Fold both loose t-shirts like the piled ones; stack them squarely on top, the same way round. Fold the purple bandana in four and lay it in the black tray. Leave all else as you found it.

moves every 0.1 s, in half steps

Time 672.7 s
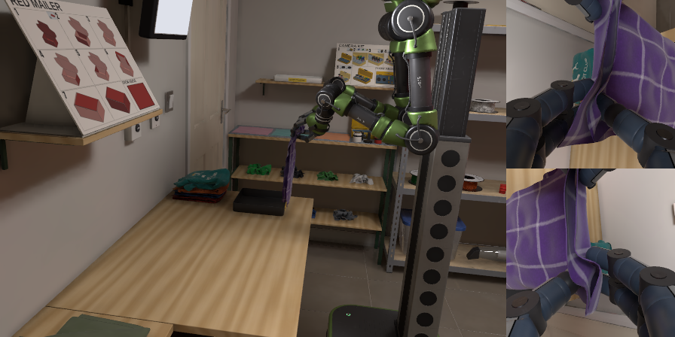C515 R552587717420551469444418509000t500495647i512505648m488505647e667572743 L547587694440548564557582491000t500506646i512496647m488496648e644573624

hold
hold
L504498506500500500500
hold
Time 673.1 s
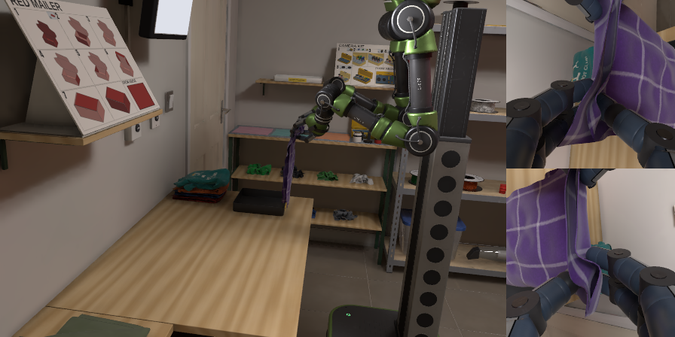C515 R552587716420551469444418509000t500495647i512505648m488505647e667572743 L547587693441548564557582491000t500506646i512496647m488496648e644573624

hold
L502500498
hold
hold
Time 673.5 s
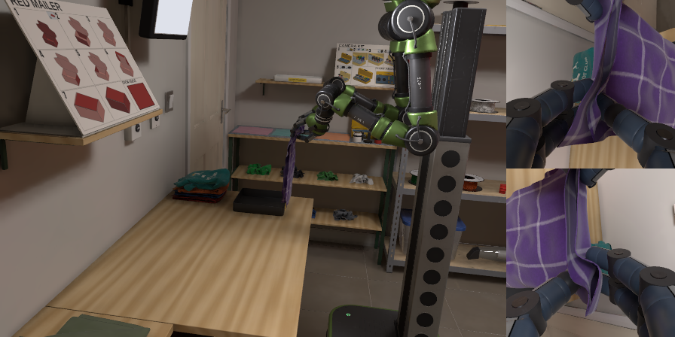C515 R552587716420551469444418509000t500495647i512505648m488505647e667572743 L547587693441548564557582491000t500506646i512496647m488496648e644573624

hold
hold
hold
hold
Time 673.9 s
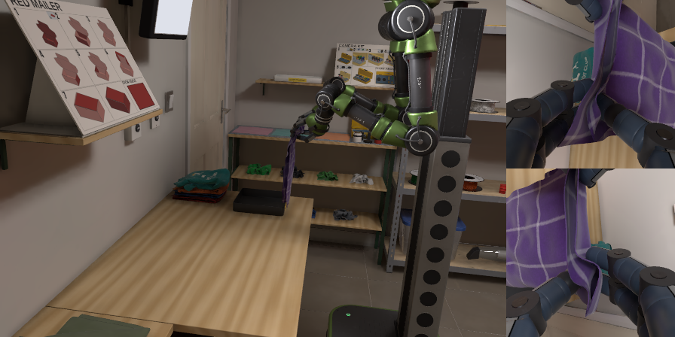C515 R552587716420551469444418509000t500495647i512505648m488505647e667572743 L547587693441548564557582491000t500506646i512496647m488496648e644573624

hold
hold
hold
hold
R500500502 L500498504
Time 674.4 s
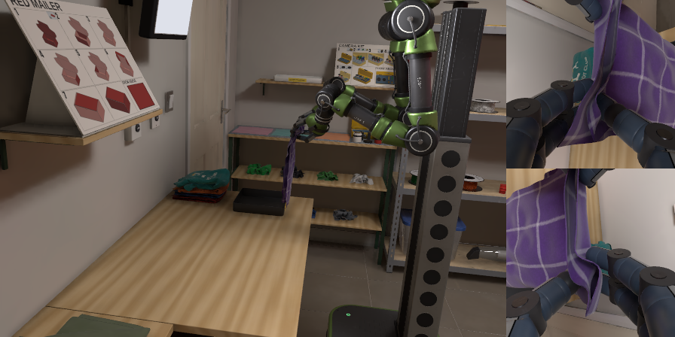C515 R552587716420551469444418509000t500495647i512505648m488505647e667572743 L547587693441548564557582491000t500506646i512496647m488496648e644573624

R498500506 L498498508
R494498512 L496498512
R492498516 L492498518
R487498520 L489498522
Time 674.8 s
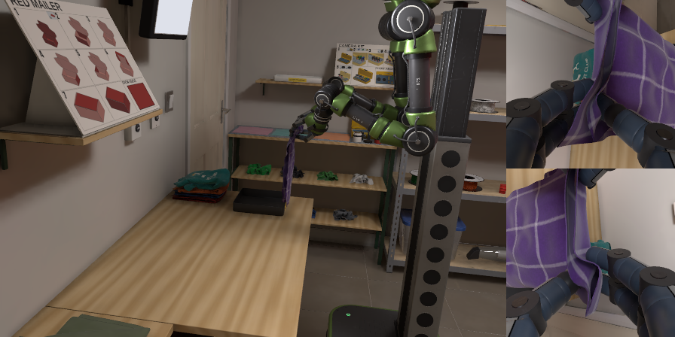C515 R551587718420551469444418509000t500495647i512505648m488505647e667572742 L546587695441548564557582491000t500506646i512496647m488496648e643573624

R485500524 L487500526
R483500526 L485500528m500521489
R483502528 L485500530
R485506526502502498500 L485504528
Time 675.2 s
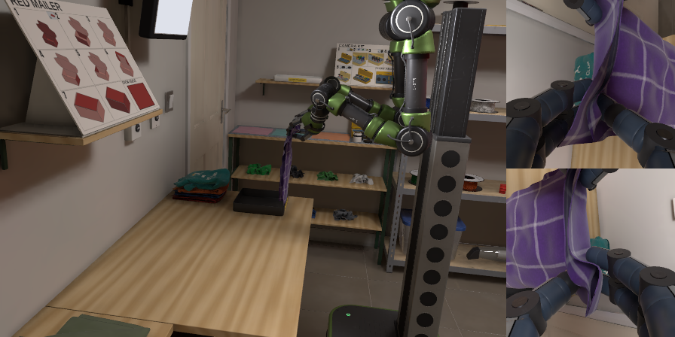C515 R548587722420551469444418509000t500495647i512505648m488505647e664573741 L543587699440548564557582491000t500506646i512496647m488496648e639574626

R487512522 L487510524
R490520518 L490518518
R490526512500500500500 L492524510
R492528506 L492530506
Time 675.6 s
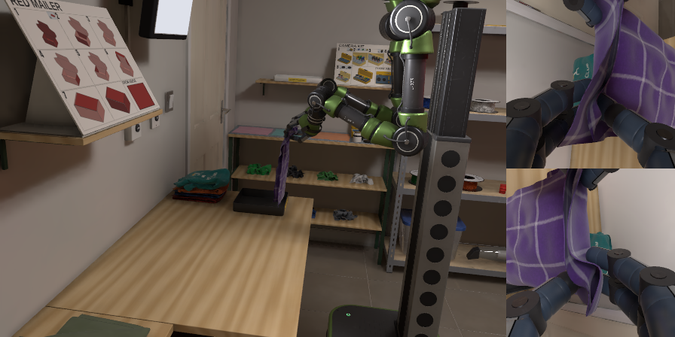C515 R545590725420552470443418509000t500495647i512505648m488505647e662573740 L541590702441548564557582491000t500506646i512496647m488496648e636574627

R492530504 L492530502
R492530502 L490530502
R490530502 L490530502
R488528502 L488530502
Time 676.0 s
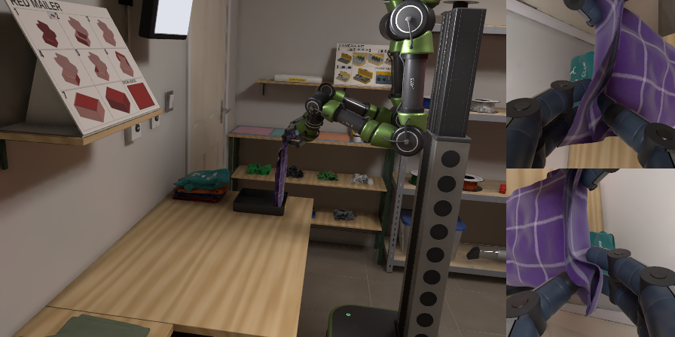C515 R544595725420552470443418509000t500495647i512505648m488505647e662573740 L539595703441548564557582491000t500506646i512496647m488496648e636574627

R484528502 L486528502
R482526502 L482526502
R480526501 L480524501
R480524501 L480524501
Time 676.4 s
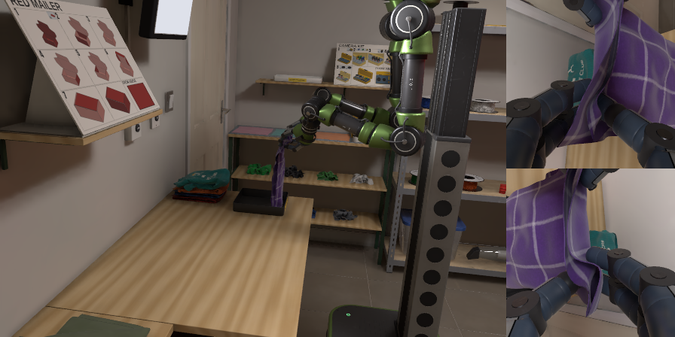C515 R541599725420552470443418509000t500495647i512505648m488505647e660574740 L536599703441548565557582491000t500506646i512496647m488496648e634574628

R480524501 L480524501
R480524501 L480524501
R480524501 L480524501
R480524503 L480524501
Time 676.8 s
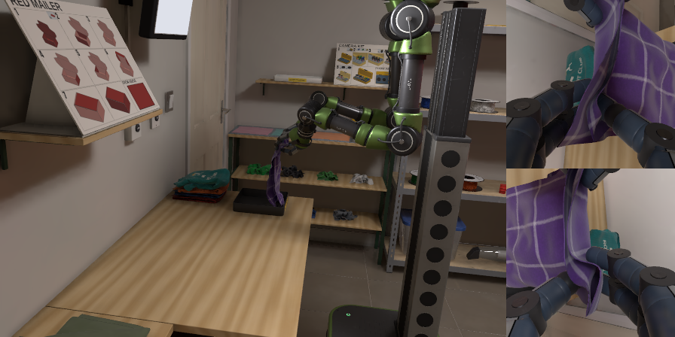C515 R537603726420552470443418509000t500495647i512505648m488505647e657574740 L533603703441548565557582491000t500506646i512496647m488496648e632575629

R480524503 L480524501
R480524503 L480524503
R480524501 L478524503
R480524501 L478524503
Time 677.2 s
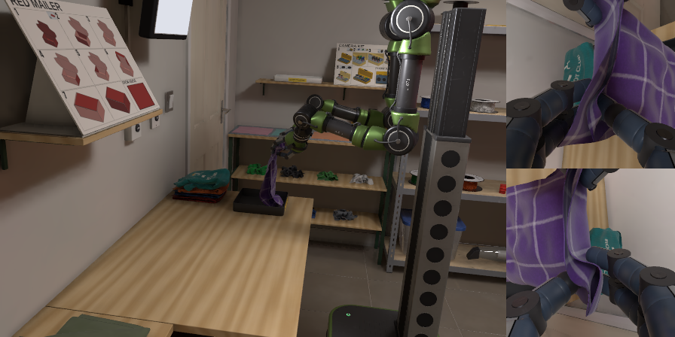C515 R533607726420552470443418509000t500495647i512505648m488505647e654574740 L529607704441548565557582491000t500506646i512496647m488496648e629575631

R480524501 L480524501
R480524503 L480524501
R480524503 L480524501
R480524503 L480524501
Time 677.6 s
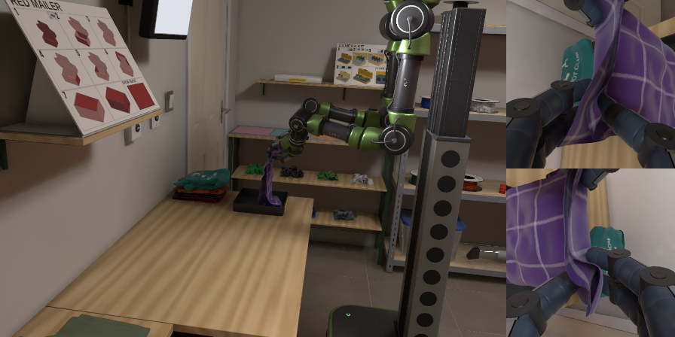C515 R530612727420552470443418509000t500495647i512505648m488505647e651575741 L526611704441548565557582491000t500506646i512496647m488496648e627575632

R482526502 L482526502
R482526502 L482526502
R482526502 L482526502
R482526502 L482526502
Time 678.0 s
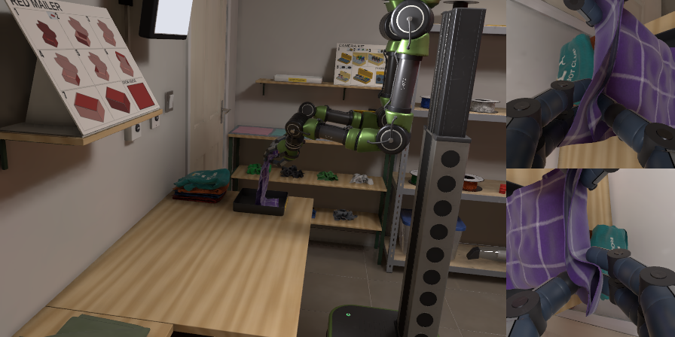C515 R527616727420552470443418509000t500495647i512505648m488505647e648575741 L522616705441548565557582491000t500506646i512496647m488496648e624575633

R482526502 L482526502
R484526502 L484526502
R484526502 L484528502
R486528502 L486528502
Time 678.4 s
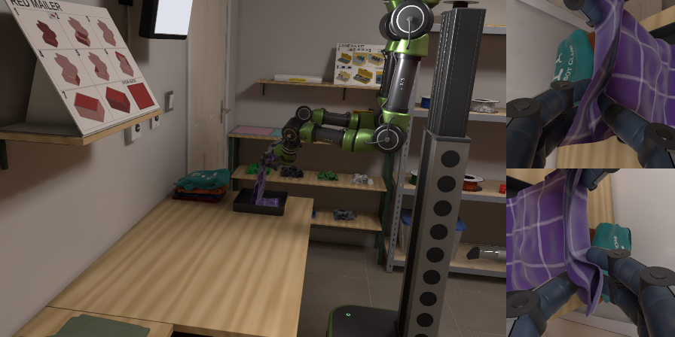C515 R524620727420552470443418509000t500495647i512505648m488505647e645575741 L519620705441548565557582491000t500506646i512496647m488496648e621574635

R488530502 L488530502
R490530502 L490530502
R490530502500500498500 L490530502
R492530502 L492530500498500498500
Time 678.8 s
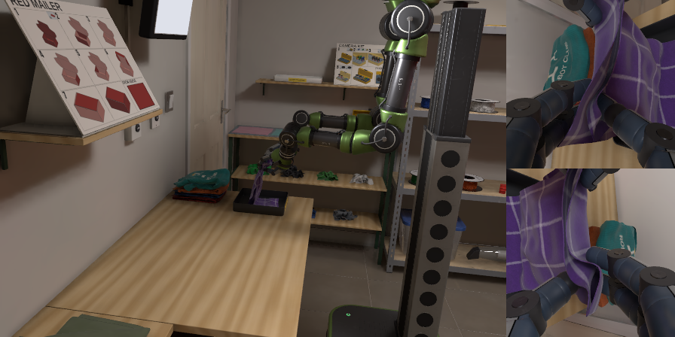C515 R522625728420552470443418509000t500495647i512505648m488505647e642575741 L517625706441548564557582491000t500506646i512496647m488496648e619574636

R492532502500500496500 L492530500
R494530500500500496500 L494528500498500496500
R496526500500500496500 L496526500
R498520500 L498520500500500496500
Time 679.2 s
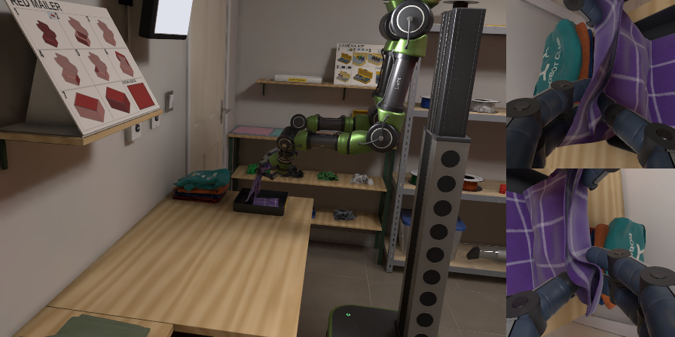C515 R520630728421554470441420509000t500495647i512505648m488505647e640574741 L516630706442550564558581491000t500506646i512496647m488496648e617574637

R500514500500500498500 L498516500
hold
R502504500
hold
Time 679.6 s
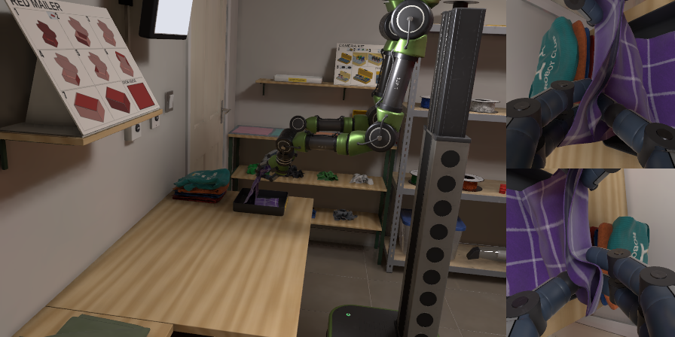C515 R520632728422554470441420509000t500495647i512505648m488505647e639574741 L516632706442550564559580491000t500506646i512496647m488496648e615574637

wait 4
L504498500
hold
L504498498
hold
hold
hold
R502502500 L502502500
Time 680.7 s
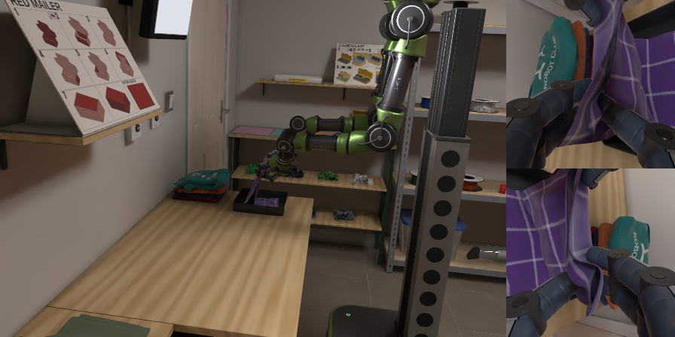C515 R520632728422555470441420509000t500495647i512505648m488505647e639574741 L516632705442550564559580491000t500506646i512496647m488496648e616574637

R502504498500500498500 L502506500500500498500
R500510498498500496500 L502510500
R500514498 L502514498498500496500
R502520498498500494500 L502520498498500494500
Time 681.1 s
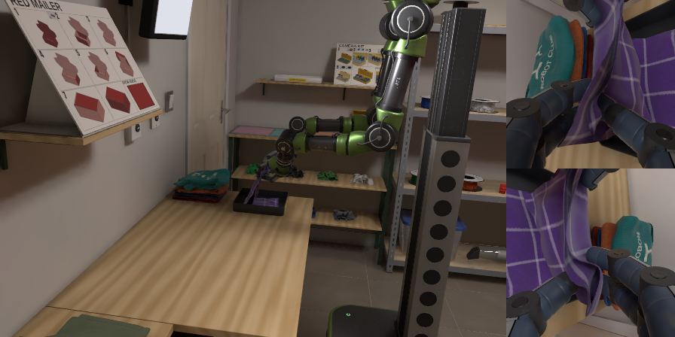C515 R520633728423556469439421510000t500495647i512505648m488505647e638574741 L516633705443551564560579491000t500506646i512496647m488496648e615574637

R502522498498500494500 L502522498498500492500
R504524498498500492500 L504526498498500492500
R504526498498500492500 L504526498500500492500
R504526498500500492500 L504526498500500492500
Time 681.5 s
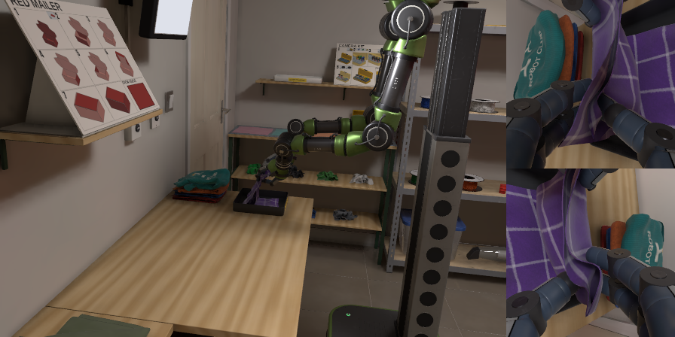C515 R520637728425558469436423510000t500495647i512505648m488505647e636574741 L516637705445554564564577490000t500506646i512496647m488496648e613573638

R504526498500500492500 L504526498498500492500
R504526498500500492500 L504526498498500492500
R504526498498500492500 L506526498498500492500
R506526498498500492500 L506526498498500492500
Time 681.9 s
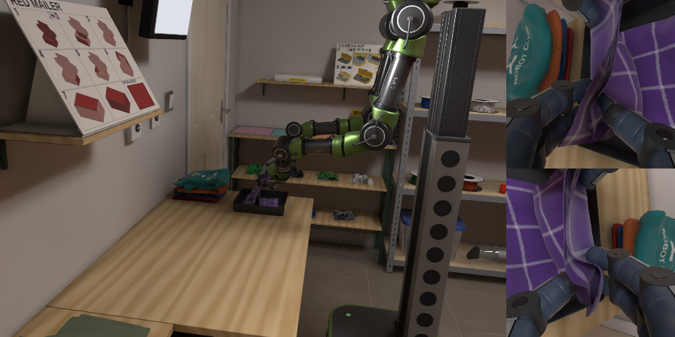C515 R521642727428561468433426511000t500495647i512505648m488505647e633574742 L517642705447557563567574490000t500506646i512496647m488496648e611573639

R508526498498500492500 L508526496498500492500
R510526498498500492500 L508526496498500492500
R510524496498500492500 L510526496498500492500
R510526496498500492500 L510524498498500492500
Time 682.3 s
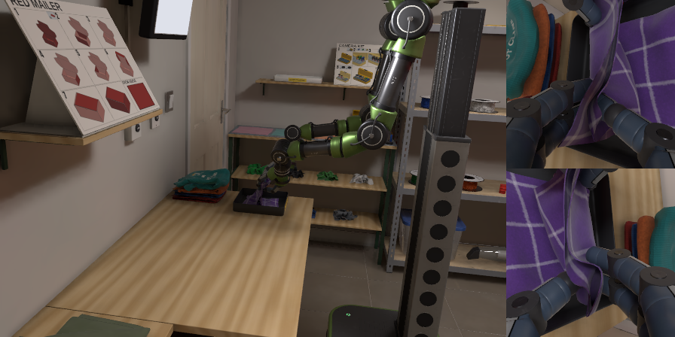C515 R522646727430564468430430511000t500495647i512505648m488505647e631574742 L518646705450560563570570489000t500506646i512496647m488496648e609573640

R510524496498500492500 L510524498498500492500
R512526498500500492500 L510524498498500492500
R512524498500500492500 L512526498500500492500
R514526498500500492500 L514526496500500492500
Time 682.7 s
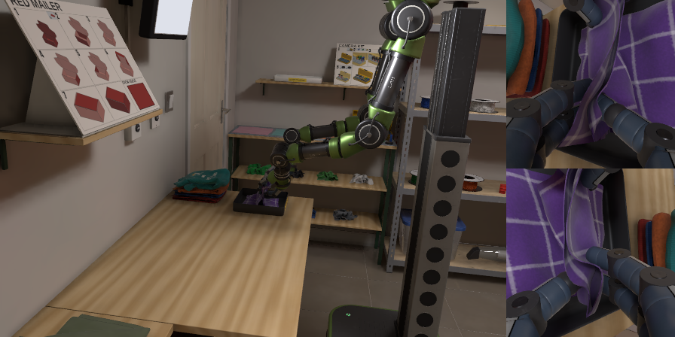C515 R523650727433567468427433512000t500495647i512505648m488505647e630573742 L519650705453562562573567488000t500506646i512496647m488496648e607572640

R512524496498500492500 L514526496498500492500
R514524496498500492500 L514524496498500492500
R514522496498500492500 L514522498
R514522498 L514520498498500494500
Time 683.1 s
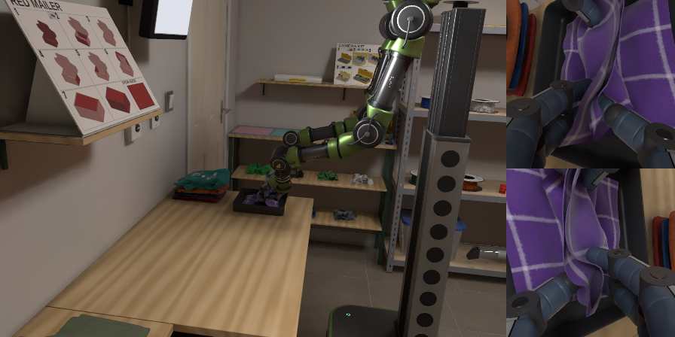C515 R525654726436570467424436512000t500495647i512505648m488505647e628573742 L521654704455565562576564488000t500506646i512496647m488496648e606572641

R512518498500500494500 L512518498500500494500
R512514498t500525485 L510514498
R510510498500500496500 L510512498500500496500
hold
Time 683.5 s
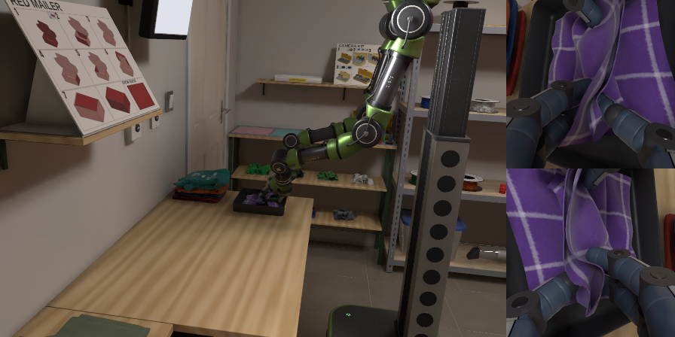C515 R527657726438571467422438512000t500495647i512505648m488505647e628573742 L523657704457566562578562488000t500506646i512496647m488496648e605572641

hold
hold
R502500500
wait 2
R500496500 L500496498
R500492500 L500492498500500502500
